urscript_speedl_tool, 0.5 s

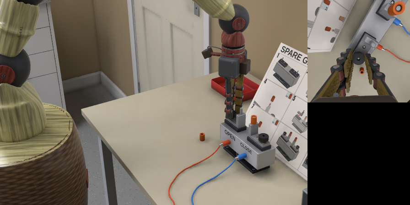R 188 743 1315, 0 100 0, -51 0 -86, 25. Base. Camera 871, -3 47 88, 100 5 0

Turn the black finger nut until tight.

speedl(in_tool([-0.002, 0.001, 0.002, 0.00, -0.01, 2.02]), a=5)
rq_move(226)
set_base([0.000, 0.000, 0.000])
